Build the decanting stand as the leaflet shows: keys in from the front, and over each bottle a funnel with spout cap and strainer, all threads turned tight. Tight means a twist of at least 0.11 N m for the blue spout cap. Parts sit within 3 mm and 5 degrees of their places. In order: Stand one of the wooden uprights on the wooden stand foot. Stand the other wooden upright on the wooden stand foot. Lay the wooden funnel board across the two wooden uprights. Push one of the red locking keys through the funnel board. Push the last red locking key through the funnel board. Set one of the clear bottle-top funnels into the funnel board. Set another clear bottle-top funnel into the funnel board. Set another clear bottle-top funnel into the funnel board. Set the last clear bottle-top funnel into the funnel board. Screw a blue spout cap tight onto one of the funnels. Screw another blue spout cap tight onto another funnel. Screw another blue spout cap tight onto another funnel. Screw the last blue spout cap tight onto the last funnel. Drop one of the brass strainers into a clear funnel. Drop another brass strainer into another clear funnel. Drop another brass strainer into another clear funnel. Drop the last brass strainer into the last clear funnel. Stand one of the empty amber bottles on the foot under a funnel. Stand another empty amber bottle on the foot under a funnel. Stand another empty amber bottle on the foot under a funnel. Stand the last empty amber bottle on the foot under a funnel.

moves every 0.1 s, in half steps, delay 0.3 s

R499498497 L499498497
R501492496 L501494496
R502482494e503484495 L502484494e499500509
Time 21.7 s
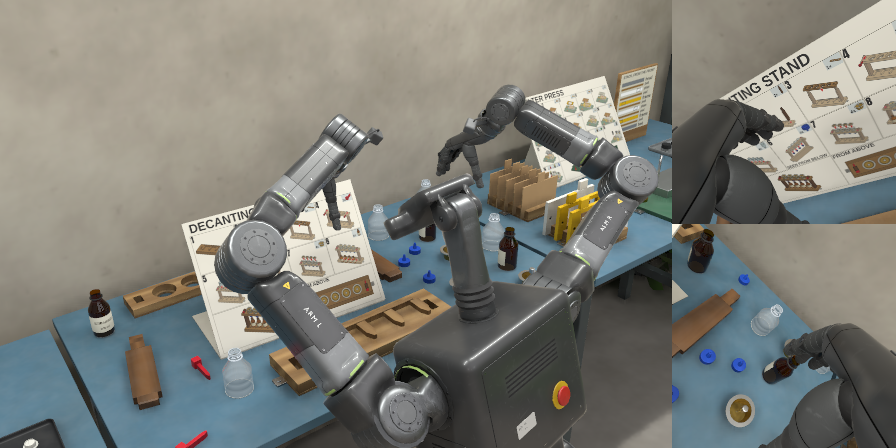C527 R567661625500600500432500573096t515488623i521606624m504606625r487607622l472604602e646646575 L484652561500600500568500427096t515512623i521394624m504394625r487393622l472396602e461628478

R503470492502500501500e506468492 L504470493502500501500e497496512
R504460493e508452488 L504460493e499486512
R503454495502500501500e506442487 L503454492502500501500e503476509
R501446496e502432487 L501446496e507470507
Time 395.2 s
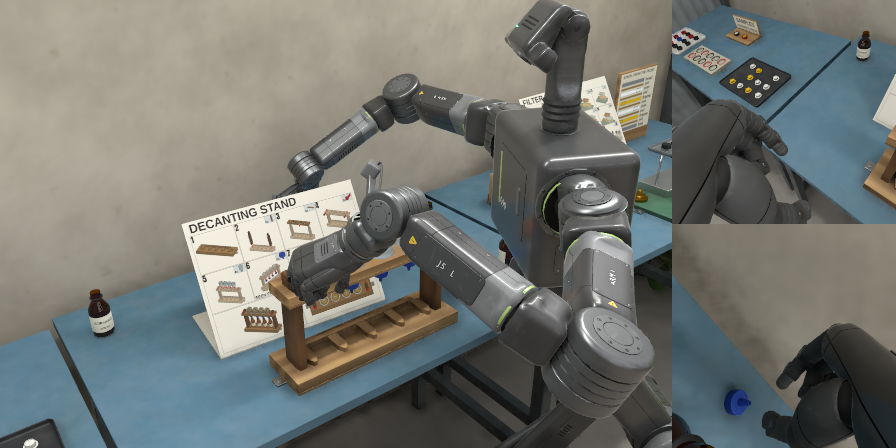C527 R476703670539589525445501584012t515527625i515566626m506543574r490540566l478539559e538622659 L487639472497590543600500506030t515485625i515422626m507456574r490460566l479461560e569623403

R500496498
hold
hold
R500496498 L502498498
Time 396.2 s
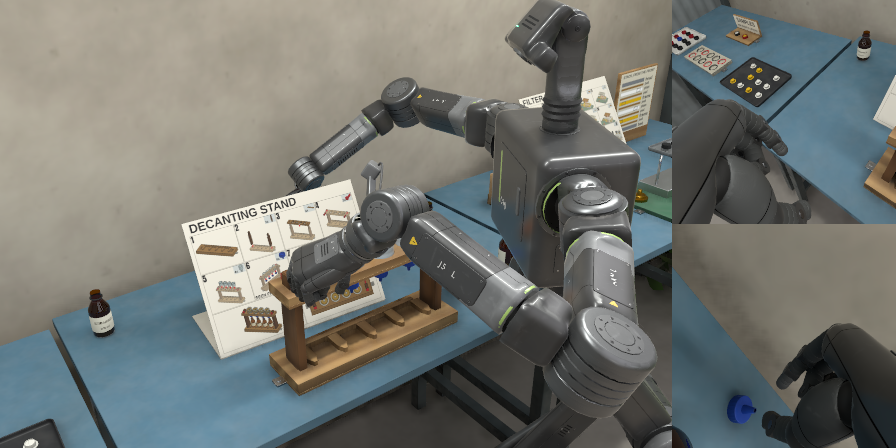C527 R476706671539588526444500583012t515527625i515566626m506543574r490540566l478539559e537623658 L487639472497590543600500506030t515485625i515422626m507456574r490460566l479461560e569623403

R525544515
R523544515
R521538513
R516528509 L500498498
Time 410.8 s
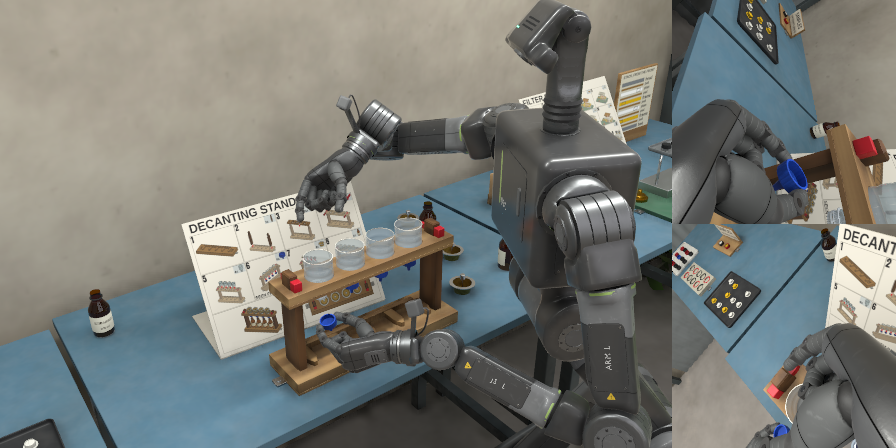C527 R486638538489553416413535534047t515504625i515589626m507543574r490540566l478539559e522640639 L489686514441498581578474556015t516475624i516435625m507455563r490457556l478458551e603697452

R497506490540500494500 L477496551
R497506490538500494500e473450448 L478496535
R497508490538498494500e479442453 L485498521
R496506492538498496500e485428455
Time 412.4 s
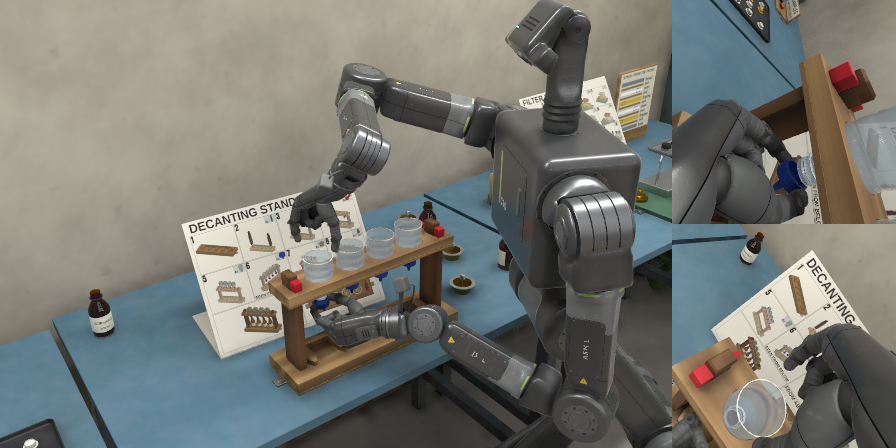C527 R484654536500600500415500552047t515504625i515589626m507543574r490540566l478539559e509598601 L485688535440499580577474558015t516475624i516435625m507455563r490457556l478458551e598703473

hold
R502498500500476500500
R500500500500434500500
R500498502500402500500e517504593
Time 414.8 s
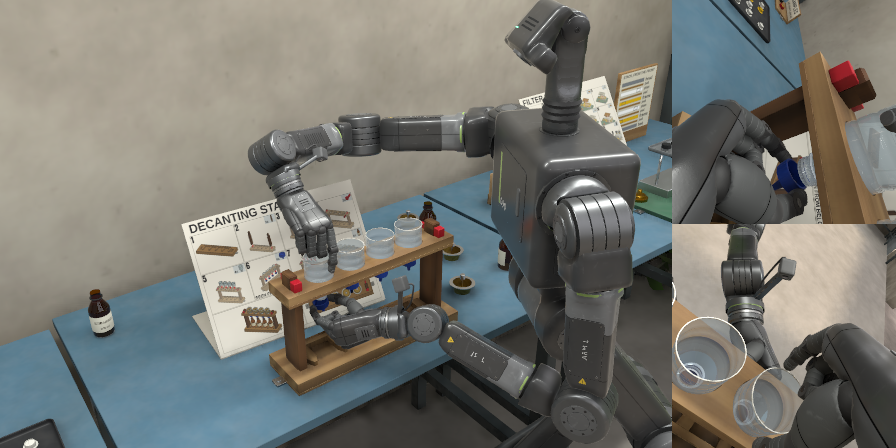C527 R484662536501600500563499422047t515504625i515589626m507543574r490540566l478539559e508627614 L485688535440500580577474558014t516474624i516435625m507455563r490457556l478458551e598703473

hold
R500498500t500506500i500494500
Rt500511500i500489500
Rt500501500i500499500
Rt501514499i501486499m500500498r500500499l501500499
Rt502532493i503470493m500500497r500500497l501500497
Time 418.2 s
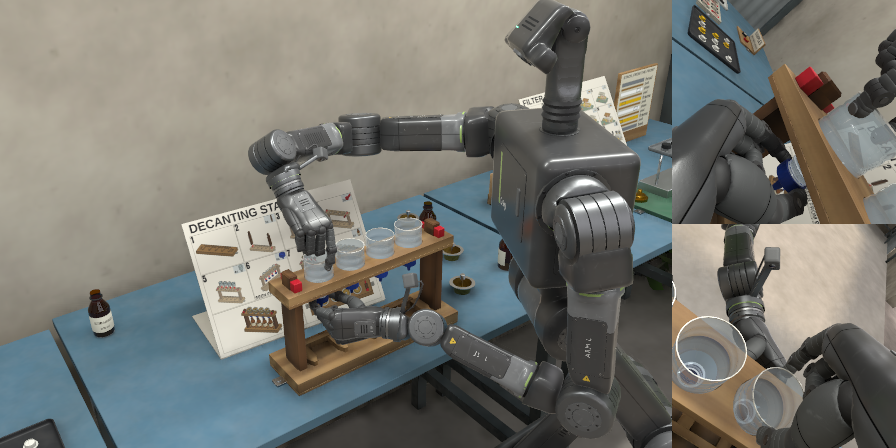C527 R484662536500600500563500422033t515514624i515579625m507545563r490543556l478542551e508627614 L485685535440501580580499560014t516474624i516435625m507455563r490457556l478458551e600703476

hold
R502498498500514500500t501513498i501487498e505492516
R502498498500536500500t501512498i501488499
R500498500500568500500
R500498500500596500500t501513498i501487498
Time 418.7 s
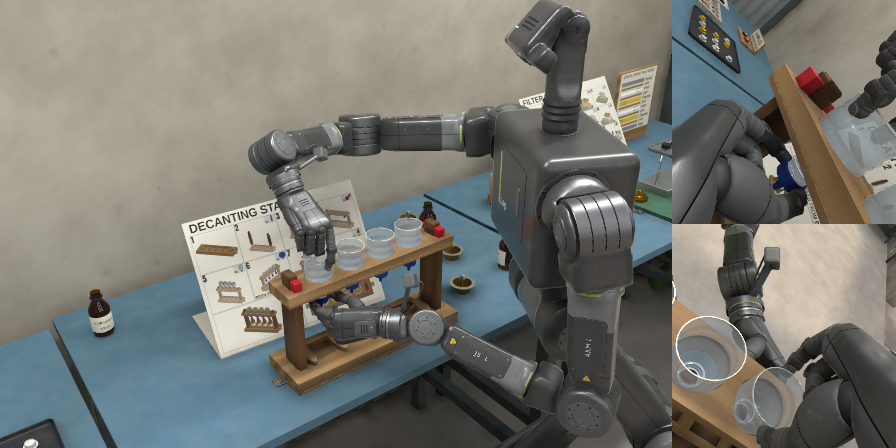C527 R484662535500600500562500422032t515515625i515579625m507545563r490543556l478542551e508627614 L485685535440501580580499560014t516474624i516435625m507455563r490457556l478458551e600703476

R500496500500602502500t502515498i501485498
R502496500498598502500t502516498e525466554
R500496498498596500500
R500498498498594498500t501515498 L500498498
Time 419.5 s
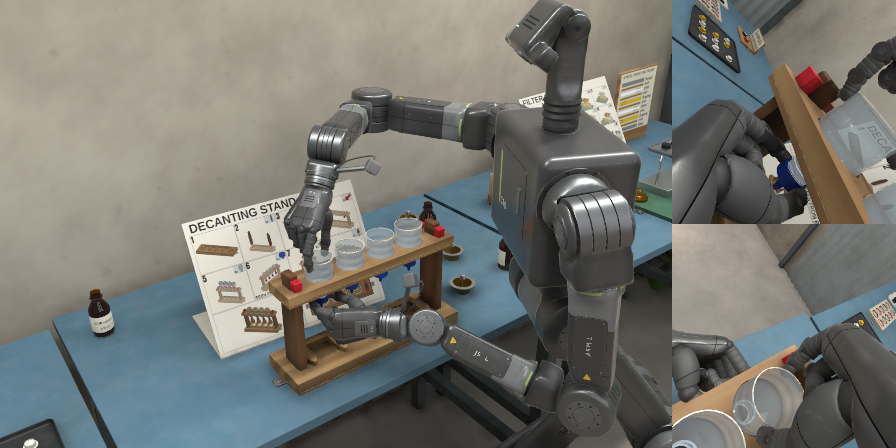C527 R484662536500600500451500413032t515514624i516579625m507545563r490543556l478542550e515619632 L485685535440501580580499560014t516474624i516435625m507455563r490457556l478458551e600703476

R498498498500612500500t503514498e469478420
R498498500500614500500 L500498498t500482495
R498498500502616500500e474464394 Le498502494
R500500498504618500500e485432385
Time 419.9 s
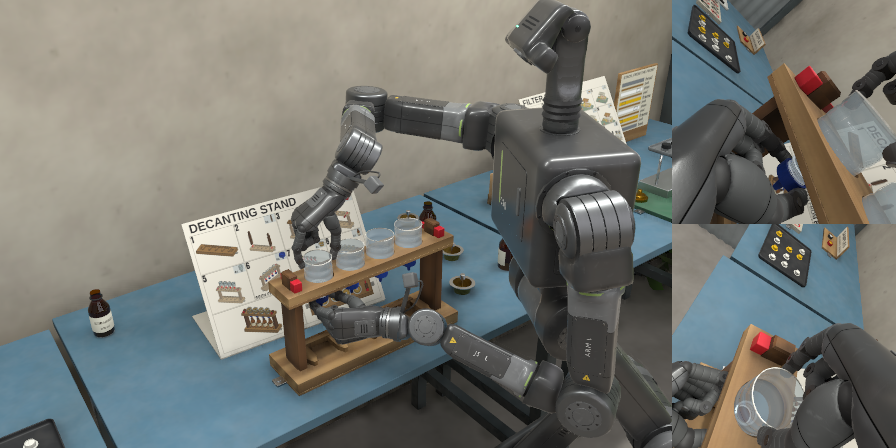C527 R484662536501600499405501468032t514515624i516579625m507545563r490543556l478542550e512616625 L485685535440501580580499560014t517474624i516434626m507455563r490457556l478458551e600703476

R500498500504616500500e501408388
R502496502502616498500e513410389
R502498502502618498500t503516498i500486498e522418393 L502498500
R500496502502618498500e524444403
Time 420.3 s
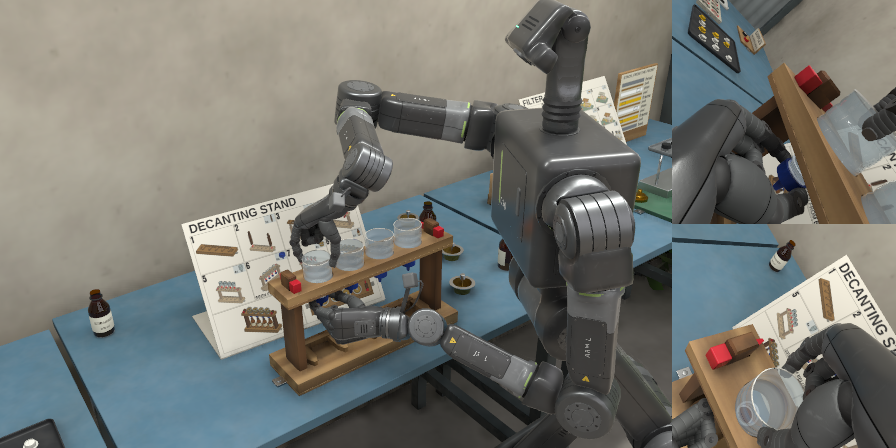C527 R483662536500600499411500546033t514514624i516579625m507545563r490543556l478542550e507608605 L485685535440501580580499560014t517474624i516435626m507455563r490457556l478458551e600703475

R500496500500620500500e504508432 L500498502
R502496500500602500500t502515498i501487498e486556465
R502498502500572498500e491536479
R502500502500548496500t502513499i502488499e516470465
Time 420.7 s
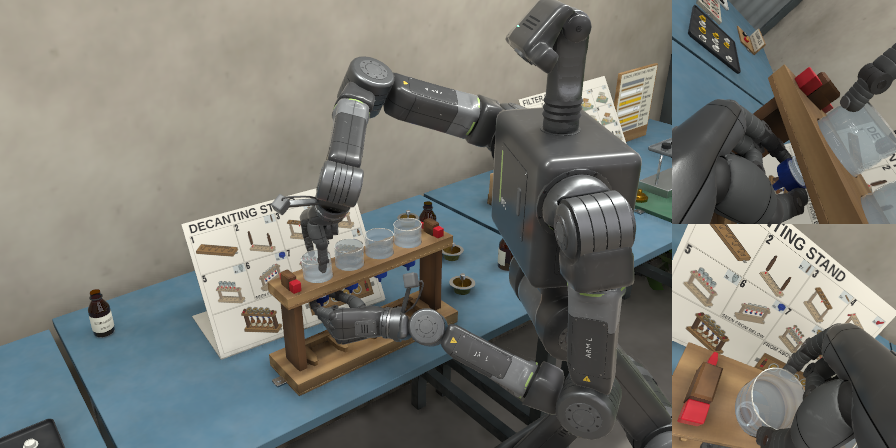C527 R483662536499600500473500596032t515514624i515579625m507545563r490543556l478542550e510592585 L485684534440501580580499560014t517474624i516435625m507455563r490457556l478458551e600703475

R504498500500540498500e535430450 L502498502
R504496500500540500500i501488499e541432444
R502496500500540502500t502514498i501487498e537450446
R498496500498528500500e524474465
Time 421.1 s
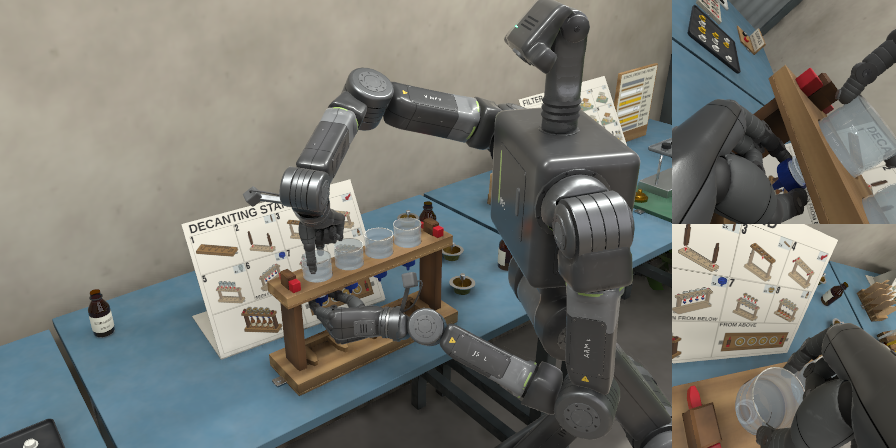C527 R484662536501600500522499598032t515515624i515579625m507545563r490543556l478542550e510596578 L485684535440501580580499560014t516474624i516435626m507455563r490457556l478458551e600703475

R498496502498512500500
hold
Ri501485498
Rt501514498
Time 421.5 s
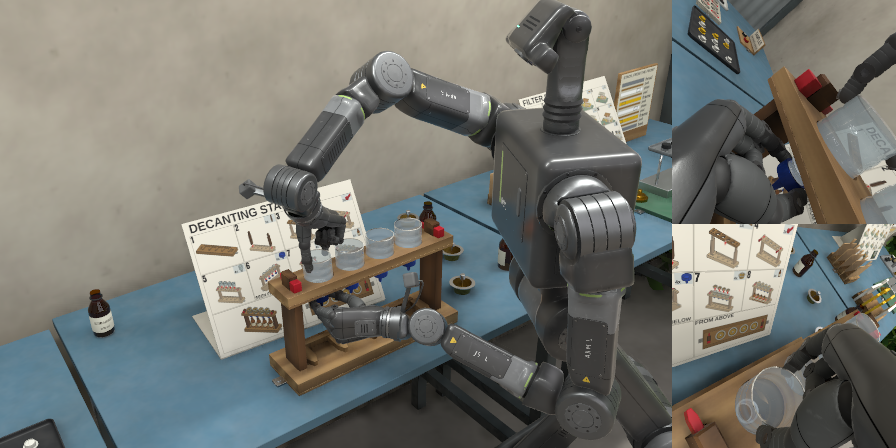C527 R484662536500600500544500590032t516515625i515580625m507545563r490543556l478542550e517585568 L485684534440501580580499560014t516474624i516434626m507455563r490457556l478458551e600703475

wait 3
Rt501513498i502486499
hold
hold
R500496502t500507499i500492499
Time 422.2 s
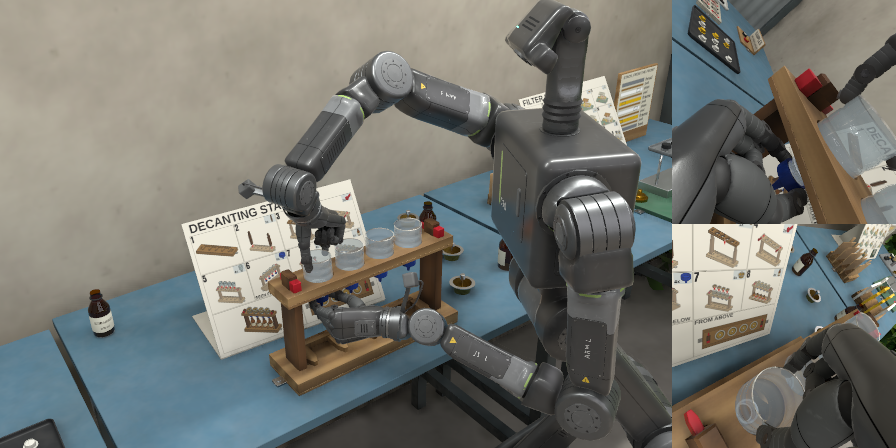C527 R484662536500600500544500590032t515515624i515580625m507545563r490543556l478542550e517585568 L485684535440501580580499560014t516474624i516435626m507455563r490457556l478458551e599703475

Rt500501500i500498500
Rt500499500i500501500
Rt500499500i500501500
Rt500499500i500502500
Rt501498500i500502500
Rt500492500i500507500m500499503r500498502l501499502
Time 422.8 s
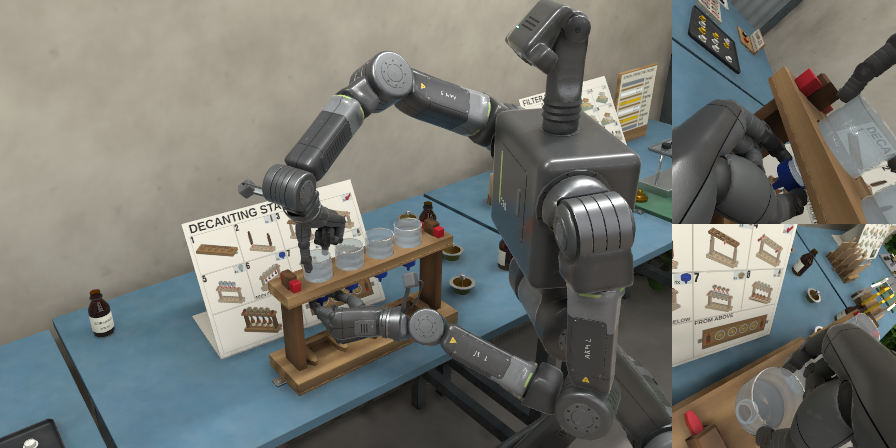C527 R484662536500600500544500590035t515513625i515582626m507545563r490543556l478542550e517585568 L485684535440501580580499560014t516474624i516435626m507455563r490457556l478458551e600703475

Rt500493500i500505500m500499506r500498504l500499503
Rt500496500i500502500r500498507l501498506
Rm500500506l500499503
R502492502m500500506r500500502
R502476502r500500502l500500502
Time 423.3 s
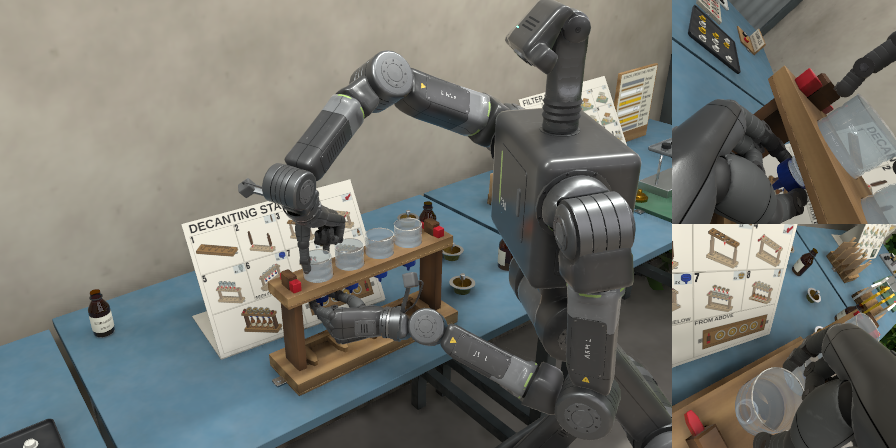C527 R484661536500600500544500590044t515507625i515588626m507544566r490542558l478541552e518585568 L485684535440501580580499560014t516474624i516435625m507455563r490457556l478458551e600703475

R502466502500484500500r500500502e501488514
R502476502500444500500r500499503e490496537
R502492502500408500500r500500502l501500502e476512561
R500500502500394500500e476516571
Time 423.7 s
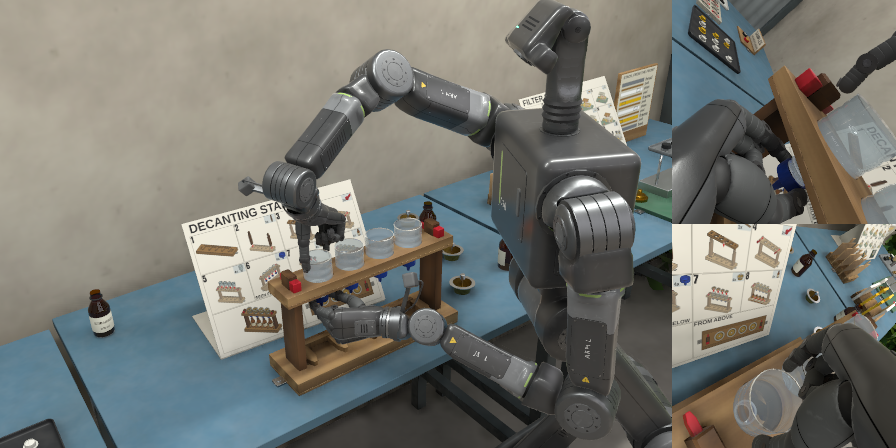C527 R484660536500600500544500590044t515506625i515587626m507544573r490541563l478540556e518584568 L485684535440501580580499560014t516474624i516435625m507455563r490457556l478458551e600703475

R498498500500390500500
R500498500500390502500l500499501
R500496500500390502500e502484574
R502498502500392500500
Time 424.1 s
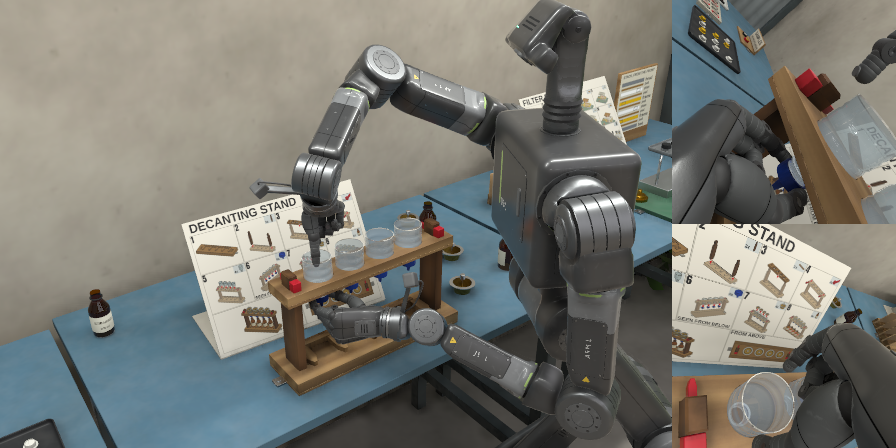C527 R484657536501600500491500600044t515506625i515587626m507544574r490540566l478540559e514585579 L485684535440501580580499560014t516474624i516435625m507455563r490457556l478458551e600703475

R500498502500390500500
R500500502500388500500l501500500e510498599
R500498502500388500500
R500498502500390500500
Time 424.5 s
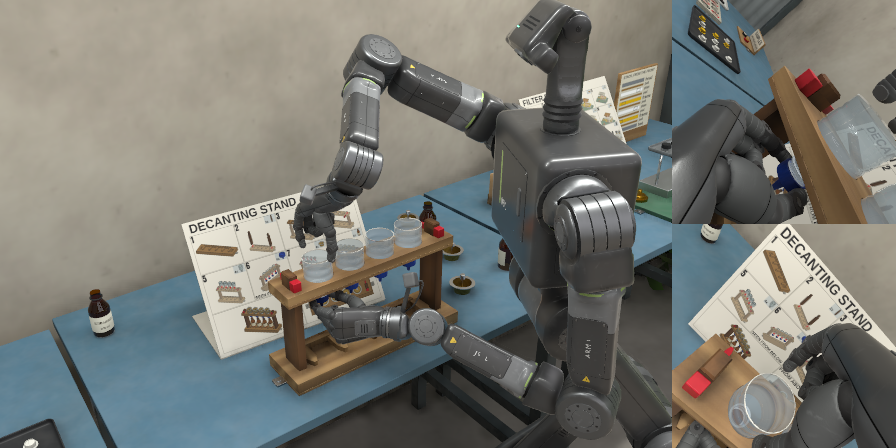C527 R484657536500600500423500564044t515506625i515587626m507544574r490541566l478539560e514583593 L485684535440501580580499560014t516474624i516435625m507455563r490457556l478458551e600703475

R500500502498392500500e516534601
R500500502498398500500
R500500500500404500500
R498500500500412500500e509534549
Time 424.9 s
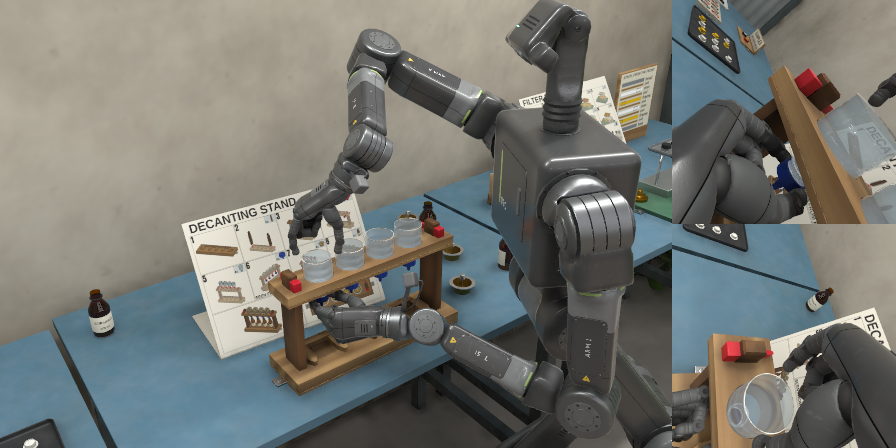C527 R484657536500600500400500491044t515506625i515587626m507544574r490541566l479539560e516585614 L485684535440501580580499560014t516474624i516435625m507455563r490457556l478458551e600703475

R498500500498420500500
R498500500498424500500
R500498498500420500500e481582515
R500500498500420500500e472608500
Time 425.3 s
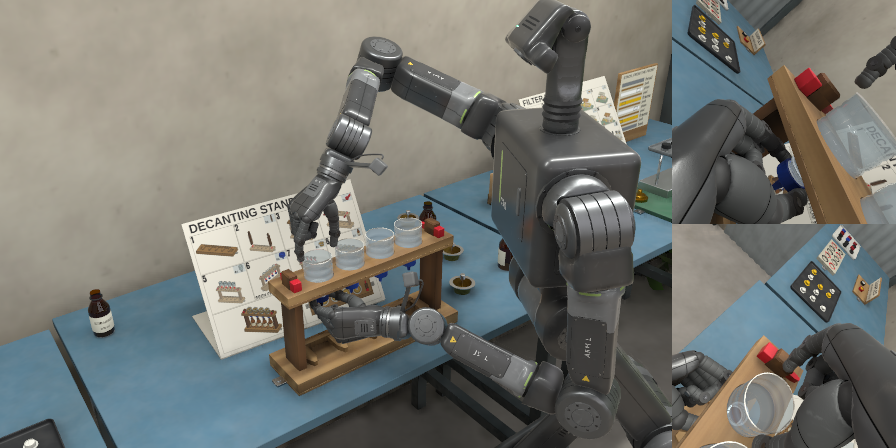C527 R484657536500600500430500429044t515506625i515587626m507544574r490541566l479539560e519592628 L485684535440501580580499560014t516474624i516435625m507455563r490457556l478458551e600703475

R500502502500412500500e469604480
R500502502500404500500
R500498498500396500500
R500498496500390500500
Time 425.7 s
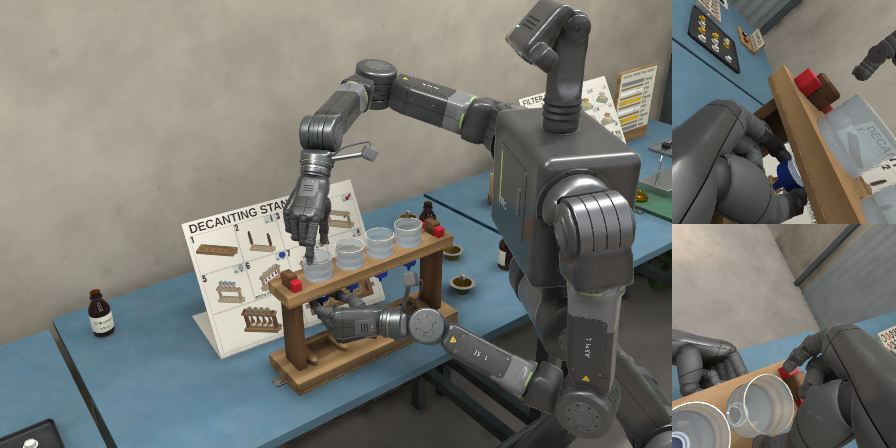C527 R484656536500600500477500403044t515506625i515587626m507544574r490541566l479539560e516607632 L485684535440501580580499560014t516474624i516435625m507455563r490457556l478458551e600703475

R502504496500404502500
R502522498500446502500
R504530500502482502500
R502520502
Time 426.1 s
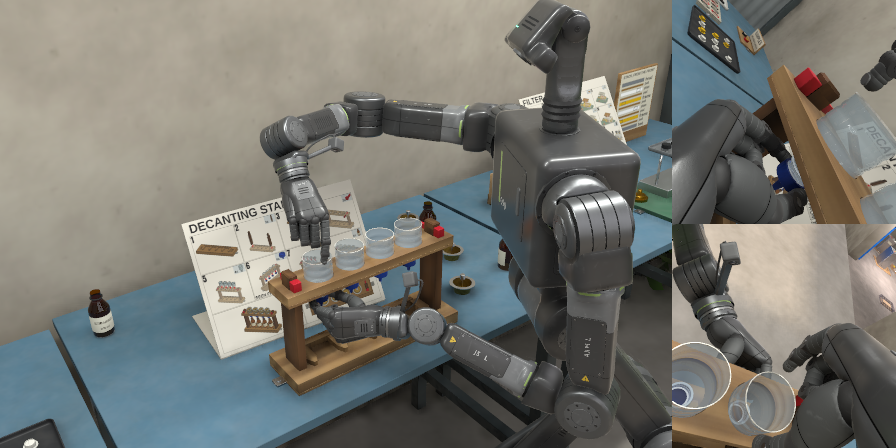C527 R484657536501600500547499412044t515506625i515587626m507544574r490541566l479539560e509619620 L485684535440501580580499560014t516474624i516435625m507455563r490457556l478458551e600703475

hold
hold
hold
hold
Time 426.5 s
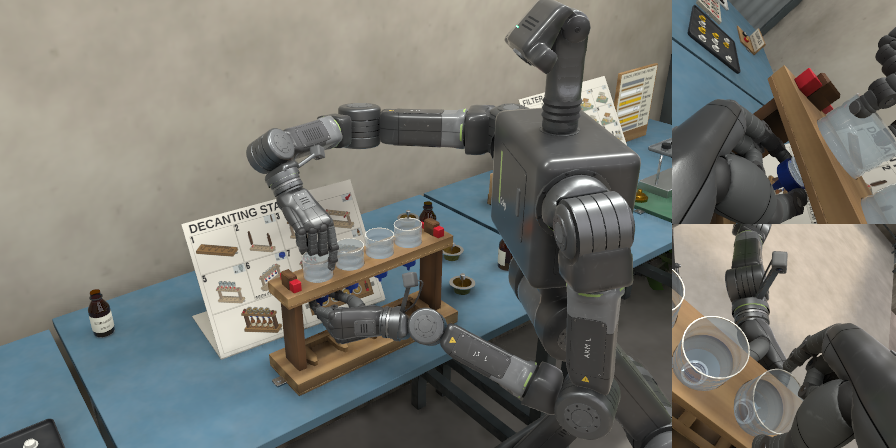C527 R484661536500600500567500426044t515506625i515587626m507544574r490541566l479539560e508622614 L485684535440501580580499560014t516474624i516435625m507455563r490457556l478458551e600703475

R502498500i500499500
Rt500504500i500496500e500494500
hold
Ri500496500 Lt500482495i503520493
Rt500503500i500496500
Rt500503500i500495500
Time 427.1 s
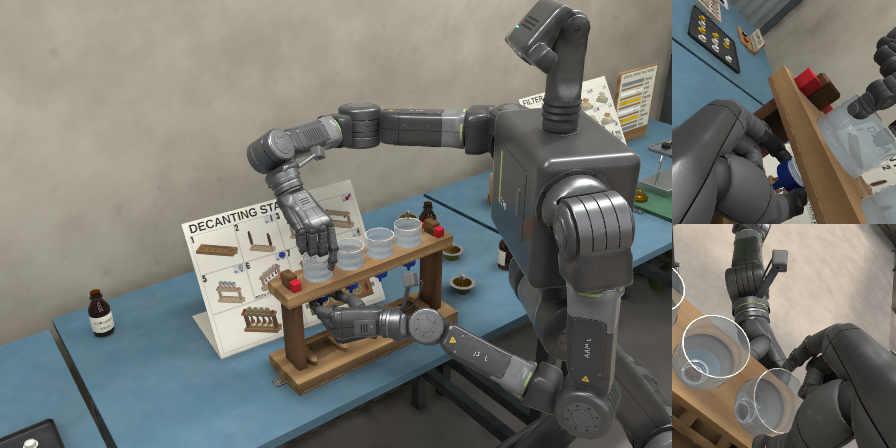C527 R484661536500600500566500425043t515507625i515586626m507544574r490541566l479539560e508622614 L485684535440501580580499560014t516474624i516435625m507455563r490457556l478458551e600703475

Rt500503500
Rt500499500i500501500
Rt500505499i501494499
Rt500513498i501486498m500500497r500500497l500500498
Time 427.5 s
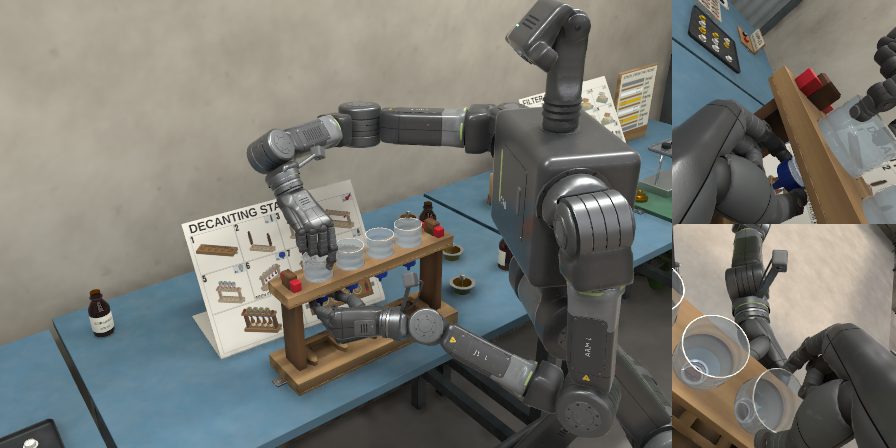C527 R484661536500600500566500425036t515511625i515581626m507544574r490541566l479539560e508621614 L485684535440501580580499560014t516474624i517435626m507455563r490457556l478458551e600702475

Rt501520497i502479496
R500498500500516500500m500500497r500500497l501500497
R500498500500538500500t501521497i502478496m500500497r500500497l501501497
R500498500500568500500m500500497e519488557
R502498500500590500500m500500497r500500497l500500498 L502498500
R502496500500598502500i502480497m500500497r500500497l500500498
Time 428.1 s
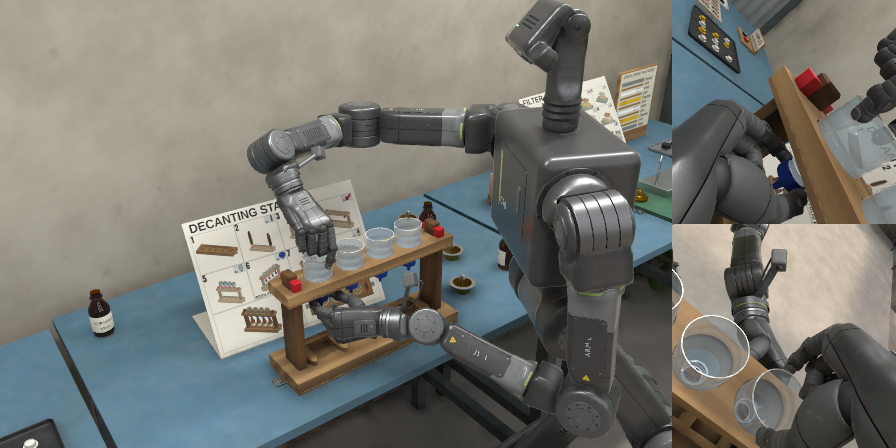C527 R484661536500600500564500423033t515513624i515578625m507544571r490540563l479539557e508621615 L485684535440501580580499560014t516474624i517435626m507455563r490457556l478458551e600702475

R500496500500596502500e529450554
R500496500498592500500t503521497m500500497r500501497l500501498
R500498498498586500500e519444521
R500500498498582500500
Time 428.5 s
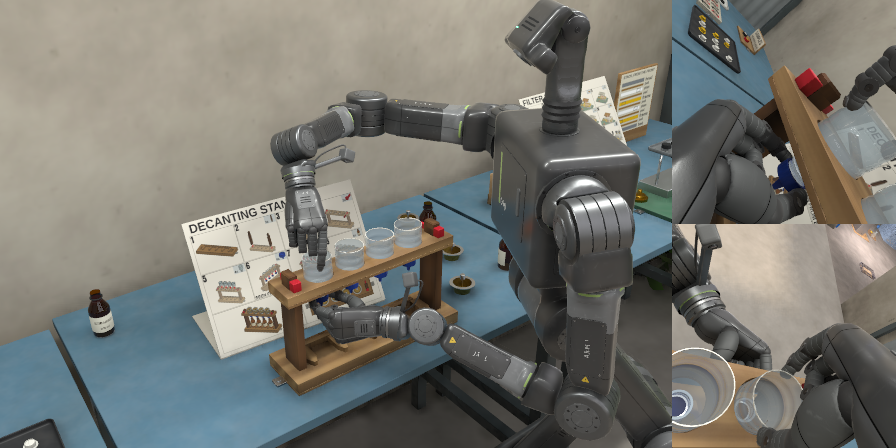C527 R484662536500600501512501401032t514514624i515577625m507544567r490540560l479540554e513618628 L485684535440501580580499560014t516474624i517435626m507455563r490457556l478458551e599703475

R500498498500582500500m500501498r500501499l500501499e505442486
R500498498500582500500
R498496498500586500500
R498498498500596500500r500501499e481470443 L500498500
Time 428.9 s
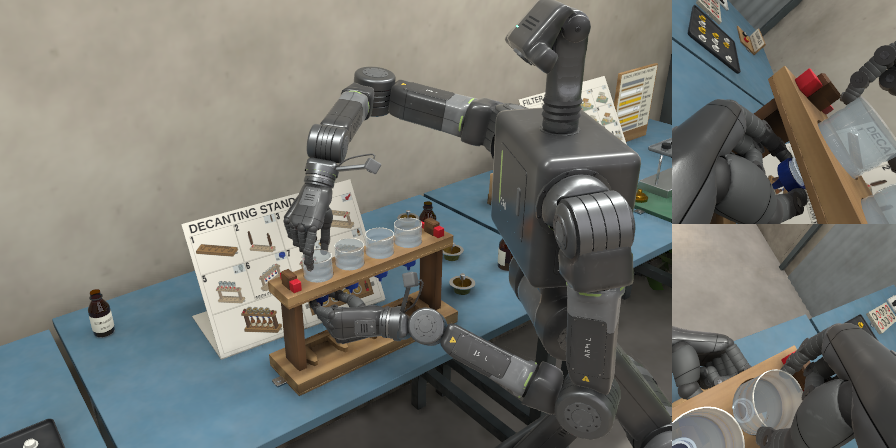C527 R484661536500600500453500412032t515514624i516577626m507544564r490541557l478541552e516607633 L485684535440501580580499560014t516474624i517435626m507455563r490457556l478458551e599703475

R498498500500604500500
R498498500500606502500
R498498500500606502500e478480405 L502498498t502482495
R500498500500608500500
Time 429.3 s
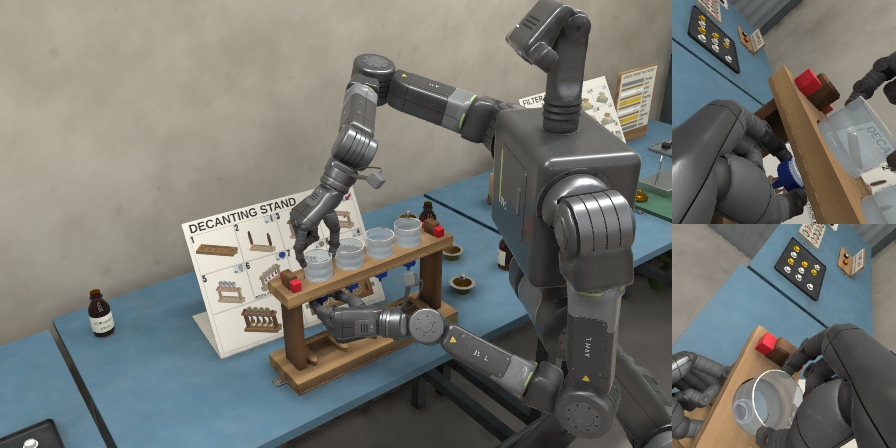C527 R484662536501600500411501455032t515514624i516577626m507545563r490542557l478541551e515599625 L485684535440501580580499560014t516474624i517435626m507455563r490457556l478458551e599703475

R500498500500608500500
R500498500502608500500e487506407
R502498500502598500500e499490416
R502498502502576500500e506480436
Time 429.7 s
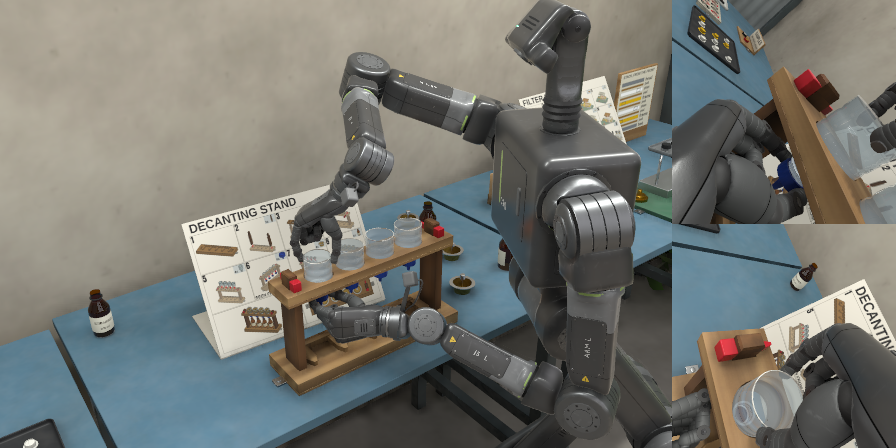C527 R483661537500600499404500527032t515514624i516577626m507545563r490543556l478541551e510595607 L485684535440501580580499560014t516474624i517435626m507455563r490457556l478458551e599703475

R502498502502554500500e511474453
R502498502500544500500e508482462
R502498502500536498500t505521497i501481496l500500499
R500498502500522498500
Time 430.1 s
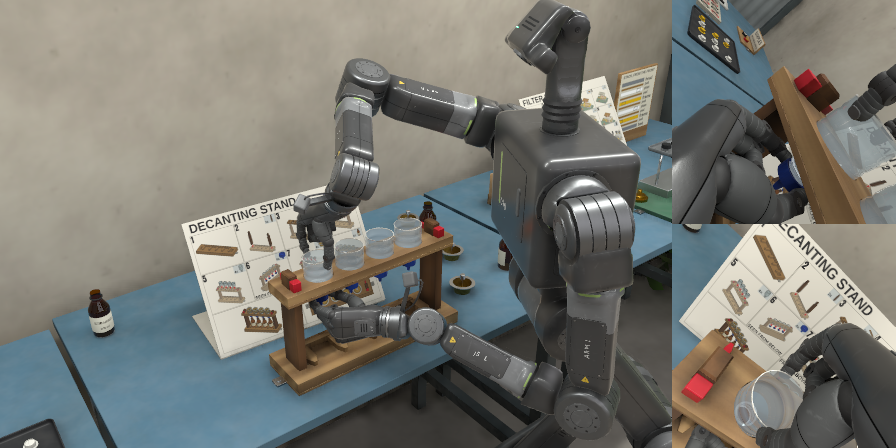C527 R483661536500600500441500581032t515514624i516577626m507545563r490543556l478541551e509594591 L485684535440501580580499560014t517474624i517435626m507455563r490457556l478458551e599703475

L500498500
hold
hold
Rt503513499i500488498
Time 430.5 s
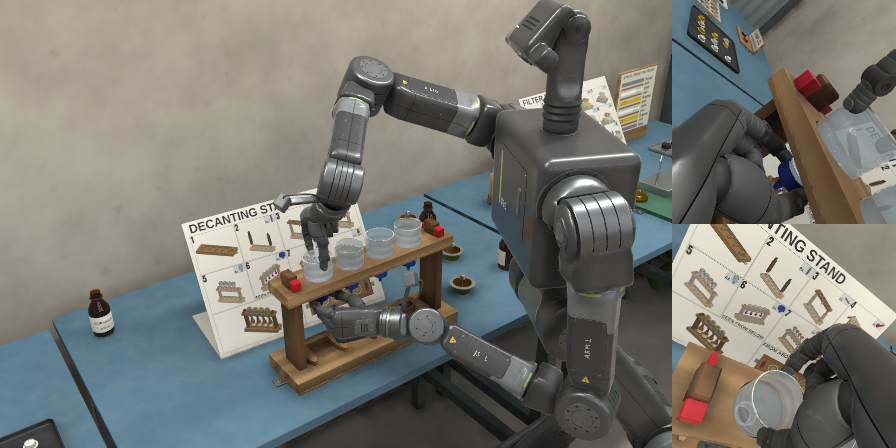C527 R484661536500600499463501593032t515514624i516577626m507545563r490543556l478542551e510592586 L485684535440501580580499560014t517474624i517435626m507455563r490457556l478458551e599703474

Rt500502500i500498500
Rt500499500i500501500
Rt500499500i500502500
Rt501499500i500502500
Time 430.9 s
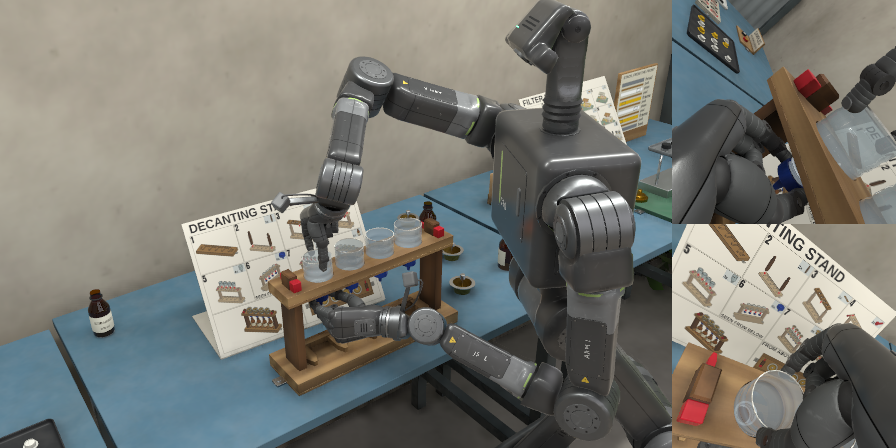C527 R484661536500600499463501593033t515513624i516577626m507545563r490543556l478541551e510592586 L485684535440501580580499560014t517474624i517435626m507455563r490457556l478458551e599703474

Rt501499500i500502500
R502498500t502494500i500507500m500499503r500499502l501499502
Rt502493500i500509500m500499506r500499504l501498505
Rt501496500i500506500r500497505l500499504
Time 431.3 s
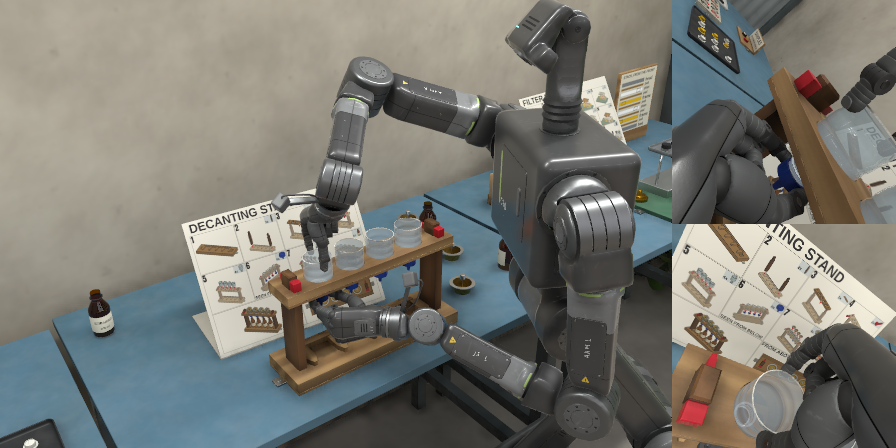C527 R483661537500600500463500593037t514510624i516580626m507545563r490543556l478541551e510592586 L485684535440501580580499560014t516474624i517435626m507455563r490457556l478458551e599703474

Rt499500500i500501500m500500506r500499506l500499506
R500494502t499502500i499499500m500500506e504490498
R500480502t500501500r500501503l501499504e512470493
R502466500r500500502e516462493
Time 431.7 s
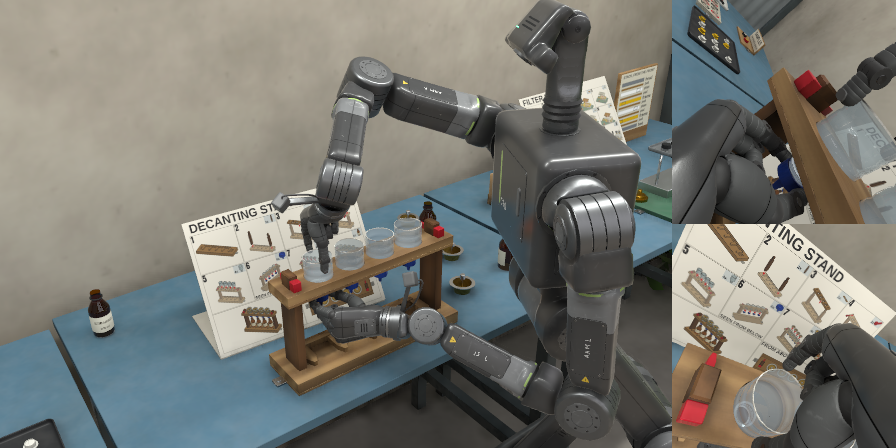C527 R484661536500600500463500593046t515505624i516588626m507544568r490540561l478540555e510592586 L485684535440501580580499560014t516474624i517435625m507455563r490457556l478458551e599703475

R502456500r500500502e516464497
R502460502e510478503
R500474502
hold
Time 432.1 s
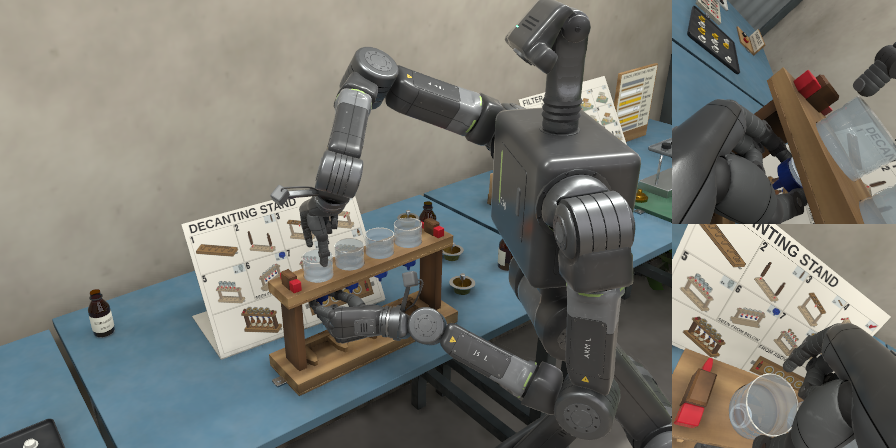C527 R484657536500600500463500593045t515506624i515588626m507544574r490541565l479539559e512587585 L485684535440501580580499560014t516474624i517435625m507455563r490457556l478458551e599703475

hold
hold
hold
Lt501485496i501517494
Lt500494499i500507498
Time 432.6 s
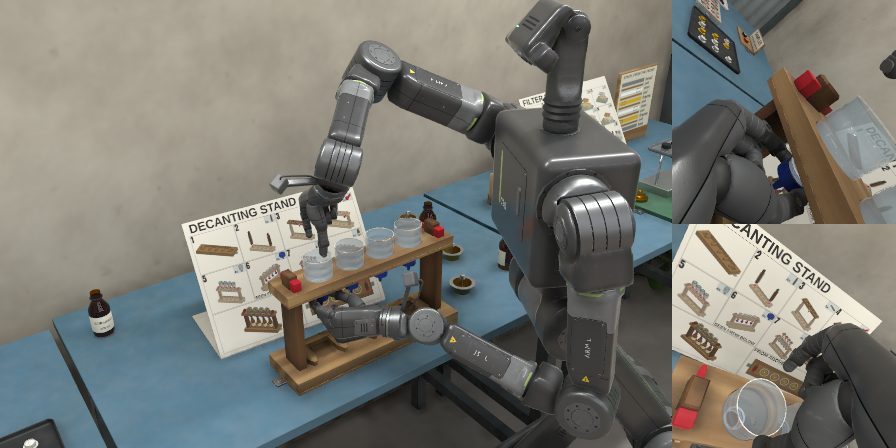C527 R483653537500600500463500593045t515506624i515587626m507544574r490541566l479539560e514585585 L485684535440501580580499560014t516474624i517435625m507455563r490457556l478458551e599703475

Lt500501500i501500500
Li501498500
Lt500501500i501498500
Lt500502500i500498500
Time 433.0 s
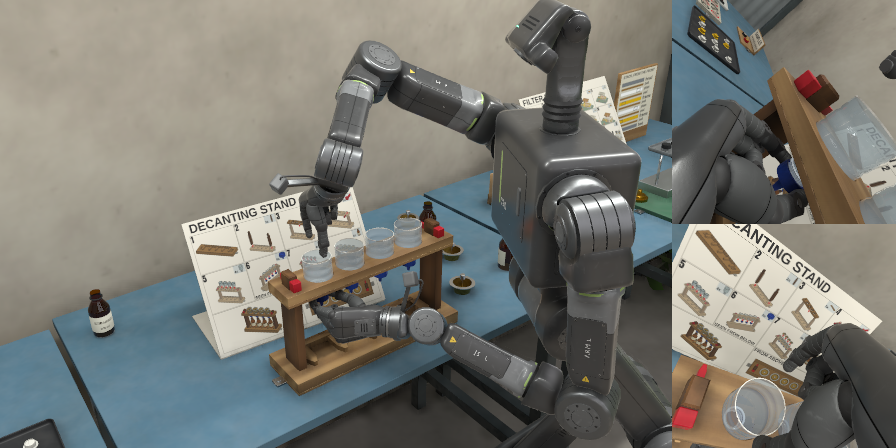C527 R484653537500600500463500593045t515506624i515587626m507544574r490541566l479539560e514585585 L485684535440501580580499560016t516475624i516435625m507455563r490457556l478458551e599703475

Lt500504500i500495500m500500501
Lt499506500i499493500m500501505r500502503l500501501
Lt499504500m500502507r500502506l501502505
Li499497500m500501507r500501505l501502504
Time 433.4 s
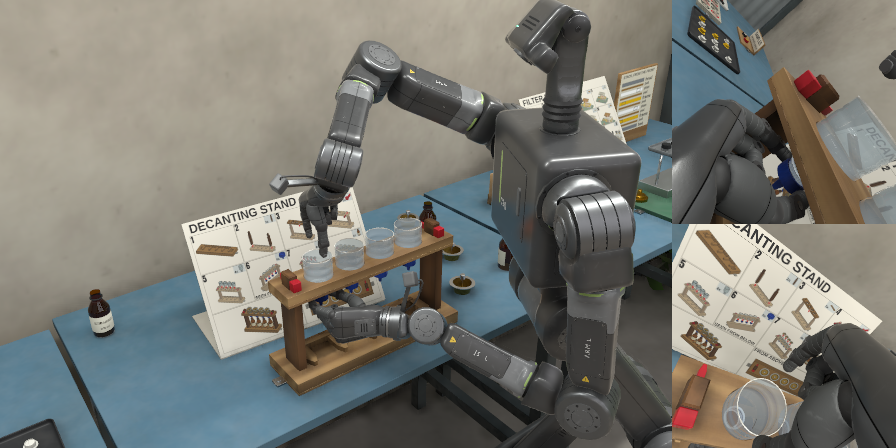C527 R484653537500600500463500593045t515506624i515587626m507544574r490541566l479539560e514585585 L485684535440501580580499560019t516477624i517432626m507455563r490457556l478458551e599703475

L502498500i499499500m499500506r500500503l501501506
R502492500 L513500485r500500502
R502486502e510482497 L526502465r500500502l500501504
R502480504e514474497 L532500438m500500501r500500502l500500502
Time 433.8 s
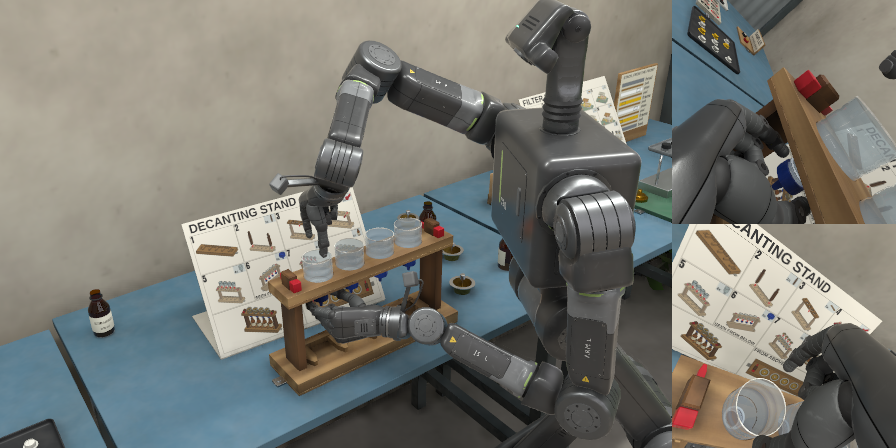C527 R484653537500600500463500593045t515506624i515587626m507544574r490541566l479539560e514585585 L485684535440501580580499560026t515482624i516425626m507457571r490459561l479460555e599703475

R502478508e514474501 L527494415r500500502
R499478514e511478511 L512484401496502498500r500500502
R499480524e507484520 L496474400492504498500r500500502
R496484528 L487460413482510495500
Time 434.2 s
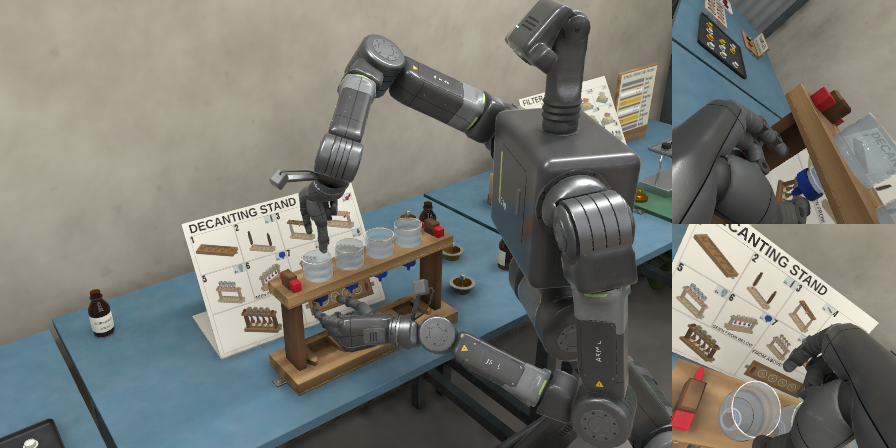C527 R484650537500600500464500593045t515506624i515587626m507544574r490541566l479539560e515582585 L490684526440501580580499560026t515482624i515425626m506457573r490459564l478461559e604702468

R498486528 L488450433473514490500
R498488526 L491446449467516488500
R499490522 L494448460467516488500
R501492520 L496448466467516490500
